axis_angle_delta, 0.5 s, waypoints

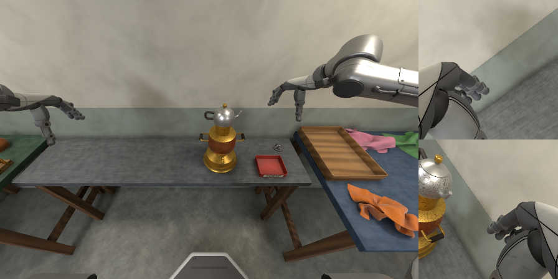R 599 -281 363, 0 0 -100, 88 48 0, 104, tips 9 -10 133, 25 112 135, 6 113 135, -11 113 131. L 491 462 368, 0 0 -100, -100 0 0, 104, tips 9 10 133, 25 -112 135, 6 -113 135, -11 -113 131. Base. Head 0 46. Camera 135 1 683, 69 0 -72, 0 -100 0

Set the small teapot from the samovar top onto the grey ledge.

right thumb: 0.0 0.0 0.0; index: 0.0 0.0 0.0; middle: 0.0 0.0 0.0; ring: 0.0 0.0 0.0
left position: 11.0 -16.4 -2.1; rotation: -0.95 0.29 0.07 20.9
base: 0.0 0.0 0.0
